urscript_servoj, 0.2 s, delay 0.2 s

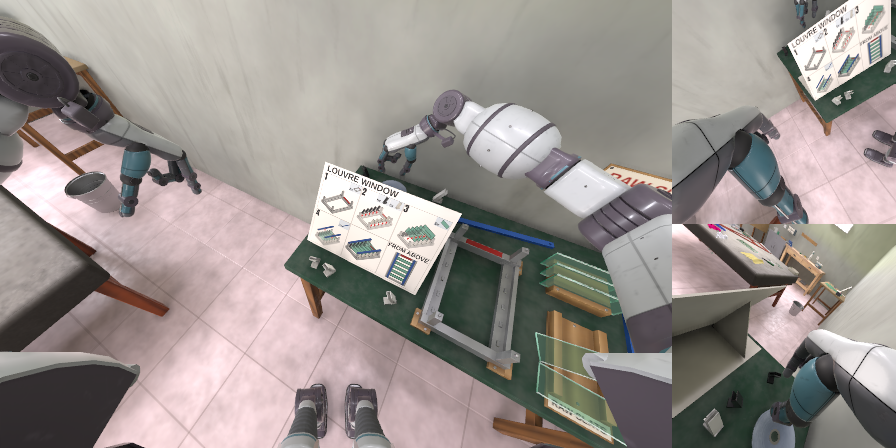R joints 71 45 -64 82 96 -65 -48, 738 -202 190, 0 0 -100, 26 97 0, 29, tips 21 24 153, 22 93 155, 8 54 93. L joints 48 75 -26 128 85 -96 16, 445 371 365, -37 20 -91, -80 43 42, 85, tips 22 14 152, 22 -130 153, 9 -54 93. Torso joints 558. Base. Head 0 54. Camera 115 0 728, 58 0 -81, 0 -100 0
servoj([1.2312, 0.7860, -1.1156, 1.4370, 1.6795, -1.1408, -0.8457]) # right
rq_move(193) # right
set_thumb([0.021, 0.024, 0.153]) # right
set_index([0.022, 0.093, 0.155]) # right
set_middle([0.008, 0.054, 0.093]) # right
servoj([0.8397, 1.3162, -0.4610, 2.2283, 1.4893, -1.6698, 0.2819]) # left
rq_move(72) # left
set_thumb([0.022, 0.014, 0.152]) # left
set_index([0.022, -0.130, 0.153]) # left
set_middle([0.009, -0.054, 0.093]) # left
set_torso([0.558])
set_base([0.000, 0.000, 0.0000])
set_head([0.0016, 0.9507])

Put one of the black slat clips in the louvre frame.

servoj([1.1631, 0.7492, -1.1189, 1.3958, 1.7496, -1.2393, -1.1672]) # right
rq_move(215) # right
set_thumb([0.022, 0.029, 0.153]) # right
set_index([0.022, 0.085, 0.154]) # right
set_middle([0.008, 0.054, 0.091]) # right
set_thumb([0.021, 0.014, 0.152]) # left
set_index([0.021, -0.129, 0.152]) # left
set_middle([0.008, -0.055, 0.093]) # left
